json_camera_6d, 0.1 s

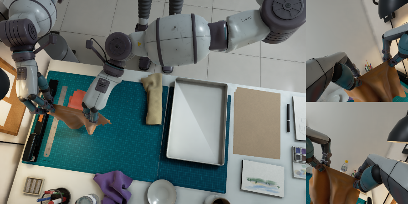R -356 19 776, 22 66 72, -9 75 -66, 0, tips 21 48 154, 31 63 155, 6 60 154. L -207 40 770, -30 58 76, 23 -73 64, 0, tips 24 -47 154, 30 -67 156, 5 -60 155. Base. Camera 1038, 1 -29 -96
{"right": {"position": [-0.356, 0.019, 0.776], "rotation": [0.971, -0.077, -0.225, -0.093, 0.746, -0.659], "gripper": 0.000, "thumb": [0.021, 0.048, 0.154], "index": [0.031, 0.063, 0.155], "middle": [0.006, 0.060, 0.154]}, "left": {"position": [-0.207, 0.040, 0.770], "rotation": [-0.926, -0.366, -0.091, 0.226, -0.731, 0.644], "gripper": 0.000, "thumb": [0.024, -0.047, 0.154], "index": [0.030, -0.067, 0.156], "middle": [0.005, -0.060, 0.155]}, "base": [0.000, 0.000, 0.000]}

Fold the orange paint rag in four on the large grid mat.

{"right": {"position": [-0.357, 0.019, 0.776], "rotation": [0.972, -0.076, -0.224, -0.094, 0.746, -0.660], "gripper": 0.000, "thumb": [0.023, 0.066, 0.148], "index": [0.029, 0.051, 0.151], "middle": [0.006, 0.056, 0.152]}, "left": {"position": [-0.205, 0.041, 0.769], "rotation": [-0.926, -0.366, -0.090, 0.226, -0.730, 0.645], "gripper": 0.000, "thumb": [0.022, -0.058, 0.151], "index": [0.030, -0.056, 0.153], "middle": [0.006, -0.058, 0.154]}, "base": [0.000, 0.000, 0.000]}
